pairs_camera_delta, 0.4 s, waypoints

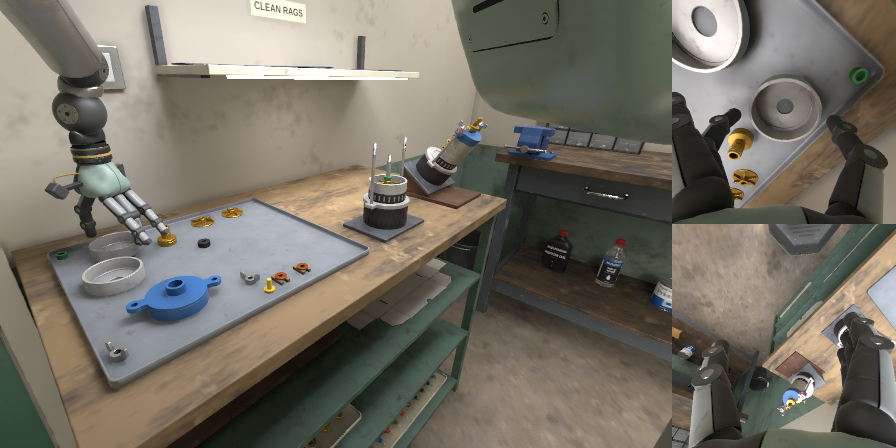R 393 -257 551, -2 92 40, -100 -1 -2, 126, tips 0 -75 145, 23 74 147, 0 74 147, -23 74 147. L -447 20 675, -1 92 39, -96 -12 24, 100, tips 0 60 145, 23 -102 129, 0 -58 147, -23 -102 129. Base. Camera 343, 2 -92 -40

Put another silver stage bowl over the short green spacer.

R: position x=+0 y=+0 z=+0 | L: position x=-1 y=+18 z=+8 rotation rx=+0.1 ry=+0.0 rz=+0.0 grip=+1 thumb thumb_x=+0 thumb_y=+0 thumb_z=+0 index index_x=+0 index_y=+0 index_z=+0 middle middle_x=+0 middle_y=+1 middle_z=+0 ring ring_x=+0 ring_y=+0 ring_z=+1 | base forward=+0 left=+0 turn_left=+0.0
